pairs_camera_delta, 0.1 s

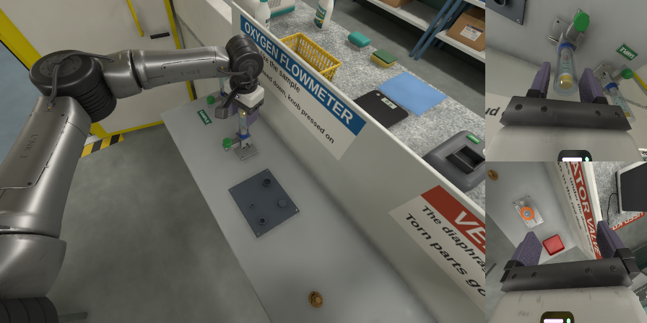R 413 271 147, 18 8 98, 90 -42 -13, 94. L 3 -136 623, 0 51 86, -75 -57 34, 50. Base. Head 30 59. Camera 633, 0 -51 -86

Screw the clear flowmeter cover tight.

R: position x=+0 y=+0 z=+0 | L: position x=-1 y=-5 z=-8 rotation rx=+0.0 ry=+0.3 rz=+0.4 | base forward=+0 left=+0 turn_left=+0.0
